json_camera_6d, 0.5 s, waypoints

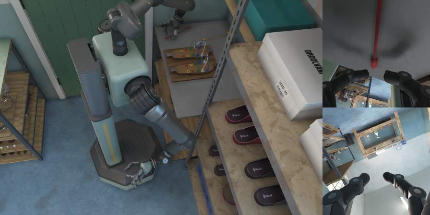R -202 390 1542, -94 30 -16, 31 61 -73, 22, tips 0 -21 145, 23 103 129, 0 19 147, -23 103 129. L 47 -520 1859, -41 64 65, 58 73 -36, 22, tips 0 21 129, 23 -102 129, 0 -19 130, -23 -103 129. Base. Camera 2089, 4 -54 -84
{"right": {"position": [-0.202, 0.390, 1.542], "rotation": [0.124, 0.737, 0.665, 0.313, 0.607, -0.731], "gripper": 0.022, "thumb": [0.000, -0.021, 0.145], "index": [0.023, 0.103, 0.129], "middle": [0.000, 0.019, 0.147], "ring": [-0.023, 0.103, 0.129]}, "left": {"position": [0.047, -0.520, 1.859], "rotation": [0.703, -0.229, 0.673, 0.580, 0.732, -0.357], "gripper": 0.022, "thumb": [0.000, 0.021, 0.129], "index": [0.023, -0.102, 0.129], "middle": [0.000, -0.019, 0.130], "ring": [-0.023, -0.103, 0.129]}, "base": [0.000, 0.000, 0.000]}

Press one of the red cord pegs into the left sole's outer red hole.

{"right": {"position": [-0.202, 0.390, 1.542], "rotation": [0.124, 0.736, 0.666, 0.313, 0.608, -0.730], "gripper": 0.022, "thumb": [0.000, -0.021, 0.145], "index": [0.023, 0.103, 0.129], "middle": [0.000, 0.019, 0.146], "ring": [-0.023, 0.103, 0.129]}, "left": {"position": [0.041, -0.519, 1.869], "rotation": [0.709, -0.234, 0.665, 0.577, 0.735, -0.356], "gripper": 0.023, "thumb": [0.000, 0.021, 0.129], "index": [0.023, -0.103, 0.129], "middle": [0.000, -0.019, 0.130], "ring": [-0.023, -0.104, 0.129]}, "base": [0.000, 0.000, 0.000]}
